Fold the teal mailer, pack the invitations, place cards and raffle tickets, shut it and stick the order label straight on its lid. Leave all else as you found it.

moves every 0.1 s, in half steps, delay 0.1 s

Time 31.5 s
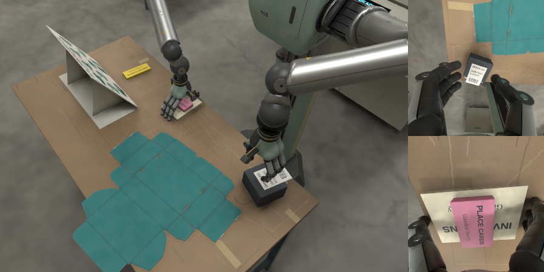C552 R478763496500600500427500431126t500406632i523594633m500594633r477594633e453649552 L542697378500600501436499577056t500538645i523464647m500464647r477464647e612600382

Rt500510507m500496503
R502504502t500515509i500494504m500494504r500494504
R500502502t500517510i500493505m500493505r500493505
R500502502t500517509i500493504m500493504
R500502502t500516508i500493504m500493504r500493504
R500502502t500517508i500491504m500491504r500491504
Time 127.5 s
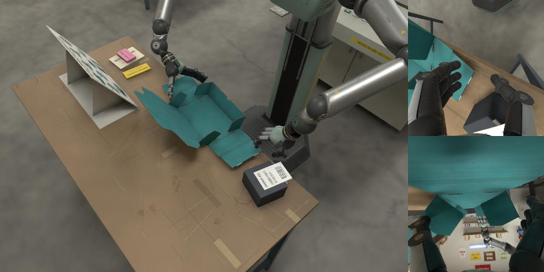C552 R484750511556551434577500564126t500408634i523591636m500592635r477590636e475659611 L562747429468592523574539446056t500537645i523463647m500464646r477464647e649642429

R484492535t500511508i500489508m500489508r500489508 L425498489479534479500
R486492533t500510507i500489507m500489508r500489507 L425502489479534479500
R486490535t500510505i500490505m500488506r500490505 L425504489479534479500e353486517
R488486533502502500500t500511503i500489503m500488504r500489503 L431502490479532481500
R491476525514514499500t500510501i500489501m500488501r500489501 L458508497485520487500
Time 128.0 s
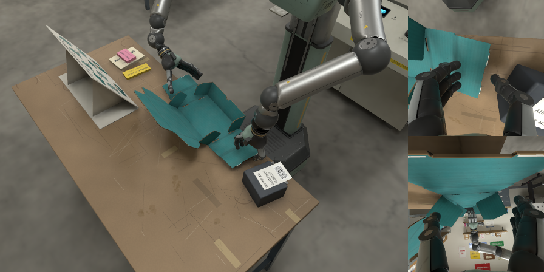C552 R480747520556551434577500564126t500423644i523575646m500575646r477574646e474656618 L542748426491599512558515420056t500537645i523463647m500464646r477464647e616639429

R497466514526526498500t500505500i500490500m500489500r500490500 L488518501
R500460508530532498500t500501500i500491500m500490500r500490500 L506522500498500500500
R500458504532534498500t500501500i500490500m500490500r500490500 L508524500
R498462502534536498500t500505500i500490500m500490500r500489500 L504526500
R498464502532536498500t500508500i500489500m500489500r500489500 L500524500
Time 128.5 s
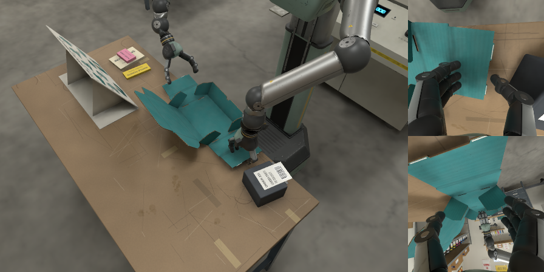C552 R478738523539566435591485539109t500430645i523558647m500558647r477557647e475647629 L539753426496600508554509416056t500537645i523463647m500464646r477464647e605641432

R500468500532534498500t500510500i500489500m500489500r500489500 L500524500
R504470494532534498500t500511500i500495500m500495500r500495500e491468479 L500522504
R509474487532536498500t500511500i500495500m500495500r500495500 L498514508
R511476481532536498500t500511500i500495500m500496500r500496500 L495508516i500500499
R513480477532536498500t500511500 L495506524502498500500
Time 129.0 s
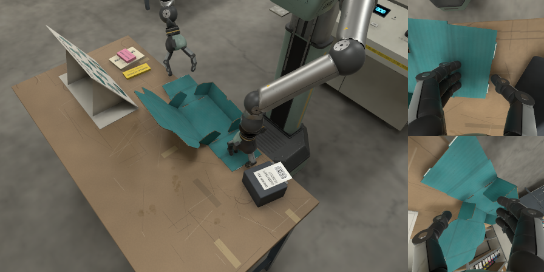C552 R478731522521583448597476500084t500444645i523546646m500546647r477546647e474638628 L538758426496600507555508417057t500539644i523464647m500464646r477464647e603644433

R514484471530536500500t500502500i500498500 L500506528502494500500
R520490465530536500500t500509500i500494500m500494500r500494500 L504506530502492502500t500498500
R523494458530538500500t500501500i500499500m500499500r500499500 L506506532502494502500t500495500i500502500m500502500r500502500
R527498456530538500500t500504499e501482382 L506506532504494502500t500493500i500503500m500503500r500503500
R529498452530538500500t500504500i500499500m500499500r500499500e510480373 L506506530504492502500
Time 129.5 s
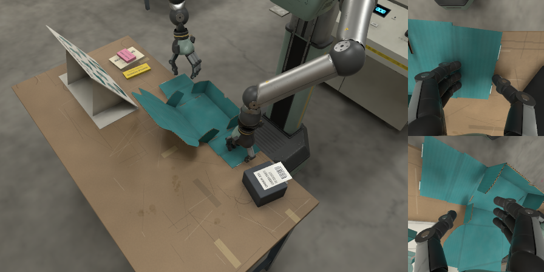C552 R483729513507595468590480461071t500453645i523541646m500541647r477541647e471633608 L537758433495600506559507419058t500540644i523465646m500465646r477465647e603644433

R529500450530538500500t500503500i500501500m500501500r500501500 L506506530504492500500i500502500m500502500
R527500448530536500500t500501500 L504506532504494500500r500502500e494504502
R527502450528536500500i500502500r500502500 L504506532502494502500i500500501m500501500r500501500e498500502
R527502454526536500500 L504506532502494502500t500496500i500499500m500499500r500499500e500504502
R518500473516522501500i500501500 L505506522t500498500e502512500
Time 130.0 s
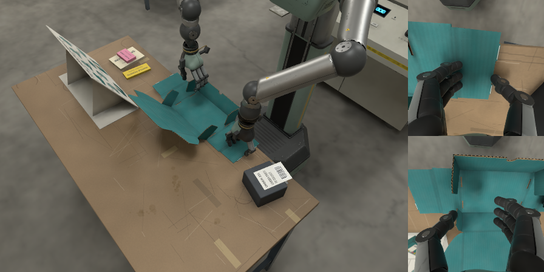C552 R490729499501600494570495429069t500455645i523542646m500542647r477542647e478630574 L538758439495600505563507423053t500537645i523466647m500467646r477466647e604644432

Re516496471 L503506514504498500500i500499500e500508502
Li500499500m500499500
R498498504500500500500 Lm500499500
Lt500499500i500499500r500499500
Lm500499500
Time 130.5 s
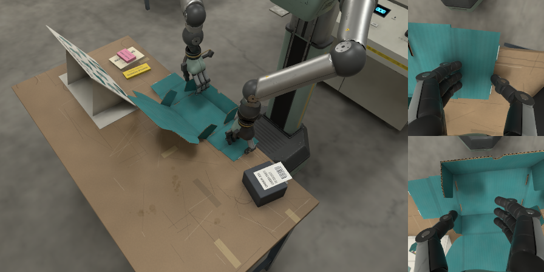C552 R492730497500600500565499424069t500455645i523543646m500542647r477543647e482629565 L538758441495600506564507424054t500538644i523465646m500466646r477466646e603645432

hold
Lt500499501
R500498504
R500498506
Lt500500501i500499500m500499500r500499500
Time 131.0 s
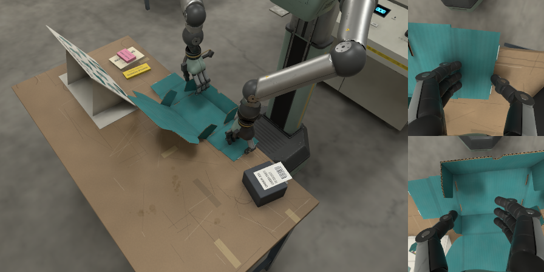C552 R492730497500600500565499424069t500455645i523543646m500542647r477543647e482629565 L538758441495600506564507424055t500538644i523465646m500465646r477465646e603645432

hold
L504506504
hold
R498514498 L506492504
R496538492500498500500 L512470503504498504500
R498554492 L518452501507492510500
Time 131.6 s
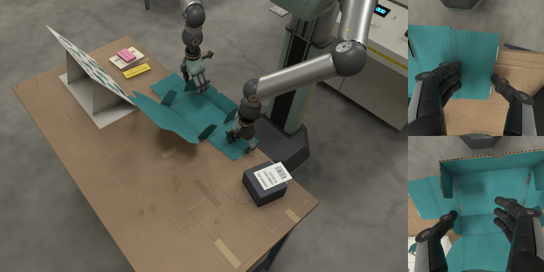C552 R491731497500600500565499424069t500455645i523543646m500542647r477543647e482630565 L538758441496600506564508424056t500538645i523464646m500464646r477464646e604644432

R500558496500498500500 L528454502513484517500
R502558500 L532468504517478523500
R502560502 L532478504520476527500
R500560502 L530484504520476527500
R500558504 L530486504520476527500
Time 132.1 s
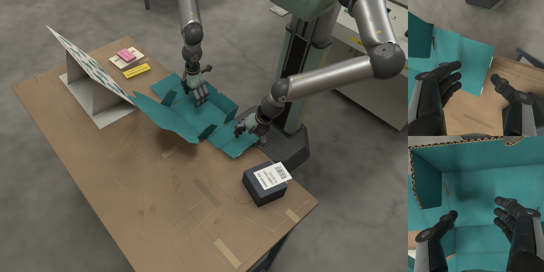C552 R491749496501600500566500425069t500455645i523543646m500542647r477543647e484640561 L545747441474595517573530439056t500538645i523464646m500464646r477464646e627642427

R500550504498500500500 L528484504520476527500
R500534504 L530486506520476527500
R500522502e507510492 L530486506520476527500
R500518502 L532486506520476527500
R500520504 L528510502518480529500
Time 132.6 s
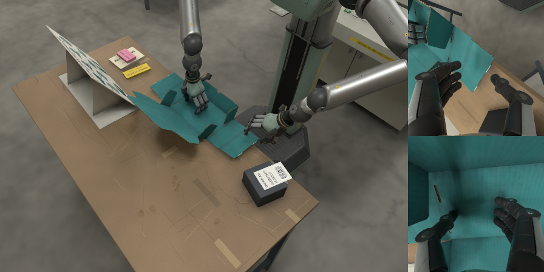C552 R491758496501600499566499425069t500455645i523543646m500542646r477542646e486647559 L553743442447581524573558464056t500538645i523464646m500464646r477464646e654645430

Rm500502500 L524552497516484533500
Rt500501500 L512576501514488533500
Ri500501501m500502501 L495574518510492529500e478550501
Rm500503501r500502501 L476542536
L463496542498498498500
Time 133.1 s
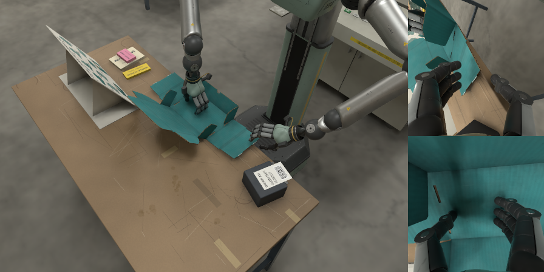C552 R491758495501600499566499425069t500454645i523542646m500541646r477542646e486647559 L556757444425561526558579481056t500538645i523464646m500464646r477464646e661654434

L458454539493498480500
Rt500502501i500502501 L468428526490500467500
Rm500504501r500502501 L469414522487502459500
L466416526485502457500e432452476
Rr500502501 L454422537485502457500t500500499
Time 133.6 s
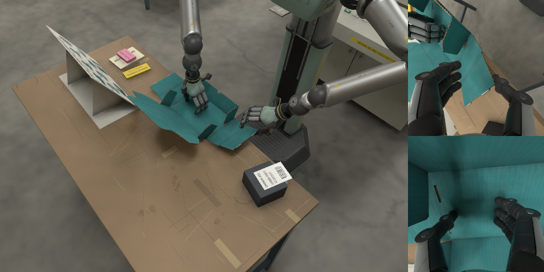C552 R491758496501600499566499425069t500455645i523543646m500542646r477542646e486647559 L547742453442579520575561475056t500538645i523464646m500464646r477464646e656649431

L449432545485500457500
L439440554483500455500
Rm500504501 L436452560483500455500
Rr500503501 L432466566485500455500e296450543
Rm500505501 L428480571485500455500t500498500e290456575
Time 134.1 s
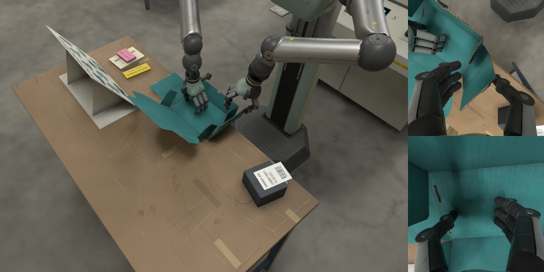C552 R491758496501600499566499425069t500455645i523543647m500542647r477543647e486647559 L533726466477597508592524469057t500539645i523464646m500464646r477464646e618637428

L443490556486500465500
L470494532493500482500
Lt500498500
Rm500504500r500502500 Lt500498500
Lt500498500
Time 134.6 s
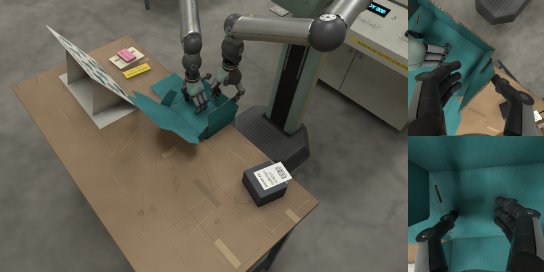C552 R490758496501600499566498425069t500456645i523544647m500543647r477544647e486647559 L524725476497600501595503468056t500538645i523464646m500464646r477464646e586630440

Rr500502500
hold
L496500500
Rt500499500
Rt500499500
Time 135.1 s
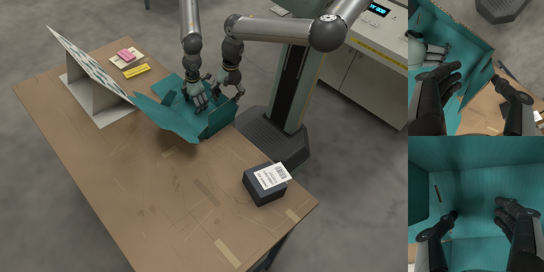C552 R490758496501600499566499425069t500456645i523543647m500543647r477543647e486647559 L524725476497600501595503468056t500537645i523464646m500464646r477464646e586630440

hold
Ri500501500r500502500
Ri500501500 L500498500
Ri500501500 L502484496e504478500
Ri500500501 L504468494e506454502
L506460494e504448506
R502516502 L506462494e508452504
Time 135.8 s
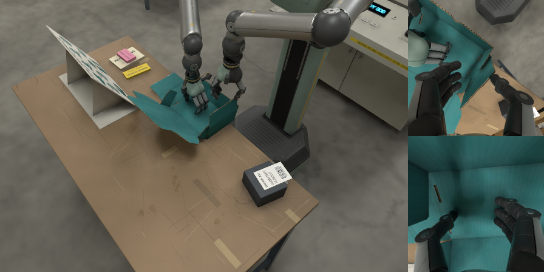C552 R490758496501600499566499425069t500455645i523543646m500543646r477543646e486647559 L525720475497600501595503468055t500537645i523464646m500464646r477464646e587625441

R506492500m500505500 L504476494t500501500e506472502
R508460498r500502501 L502490494e504490500
R506422500i500500499m500501500r500500501 L502496494
R504398508i500500499m500497500r500498500 L506494498
R505394512 L506494500
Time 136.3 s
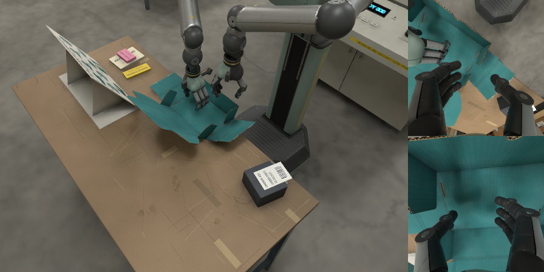C552 R491747495501600499566499425074t500455645i523543647m500547647r477545647e485642560 L525716472497600501595503468055t500537645i523464646m500464646r477464646e589618441

R503402512m500497500 L504496500
R500438508e498460506
hold
hold
hold
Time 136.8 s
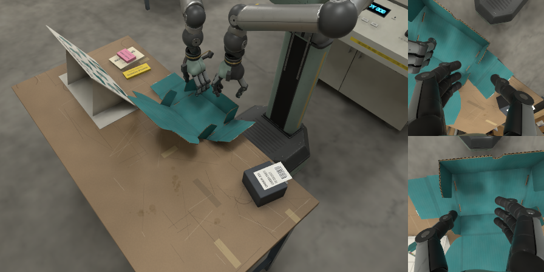C552 R492731497501600499566499425071t500455645i523543646m500543647r477543647e482630564 L525715472497600501595503468055t500537645i523464646m500464646r477464646e589618441

hold
hold
hold
R502498502 L504498504
hold
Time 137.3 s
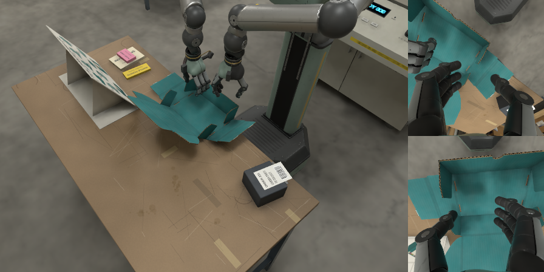C552 R492731497501600499566499425071t500455645i523543646m500543647r477543647e482630564 L526715472497600501595503468055t500537645i523464646m500464646r477464646e589618441

L504498502
hold
R502500504
R495498512t500498500i500503500m500502500r500503500 L496500502500504500500
R470492540t500494500i500506500m500506500r500506500 L484508505500512500500
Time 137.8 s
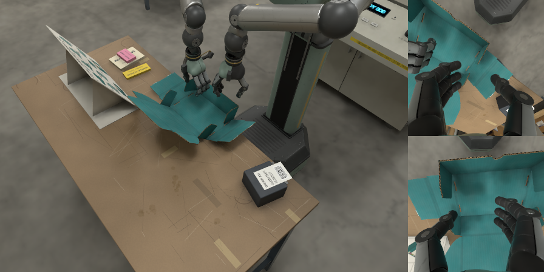C552 R492731497501600499566499425071t500455645i523543646m500543647r477543647e482630564 L526715472497600501595503468055t500537645i523464646m500464646r477464646e590618440

R446488565t500491500i500509500m500509500r500510500 L473516510500520500500
R437486578496498498500t500489500i500511500m500511500r500511500 L467516510498522498500
R439486576492492496500t500487500i500511500m500511500r500511500 L465516510498524498500
R449488557482482493500t500488500i500511500m500512500r500511500 L467516510500524500500
R462490538473476490500t500489500i500511500m500511500r500511500e480500601 L468518508500524502500
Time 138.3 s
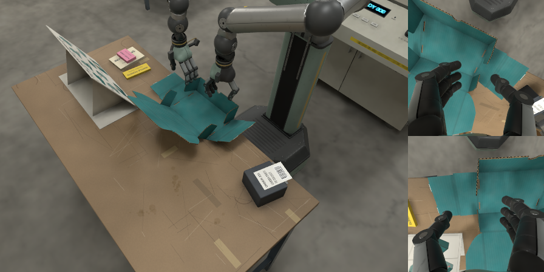C552 R477728514503600495570494428097t500442645i523557647m500557647r477557647e475628583 L518719474499600501587502450055t500537645i523464646m500464646r477464646e582620445

R473490524469474488500t500490500i500511500m500511500r500510500 L470518506500522500500
R481492513467472488500t500486500i500507501m500510500r500507501 L470520508500522500500
R487496509469470488500t500486498i500511498m500511498r500511498 L469524510500522500500
R486494505467470488500t500487496i500512496m500511496r500512496 L468530508498522500500
R488494503467472486500t500489493i500513494m500511494r500513493 L472536508498520500500
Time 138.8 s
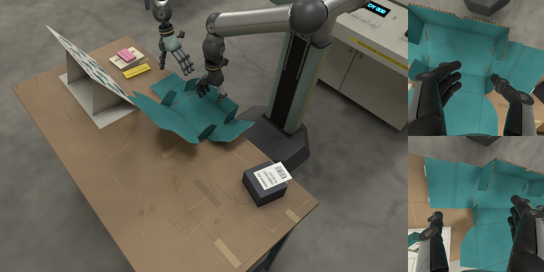C552 R470726519518593469584468455126t500423645i523574646m500575646r477574646e472630608 L508726477500600502574501433055t500537645i523464646m500464646r477464646e574623451

R490496501467472486500t500489492i500512492m500511492r500512492 L479540509500514502500
R492498498467470488500t500488491i500511492m500511492r500512492 L487544509500508502500
R492498496467470488500t500487490i500512492m500512492r500512492 L490546507500506502500e477528523
R494498496467472488500t500487489i500513492m500513492r500513492 L492546506
R492498496467472488500t500488489i500512492m500512492r500512492 L495546508
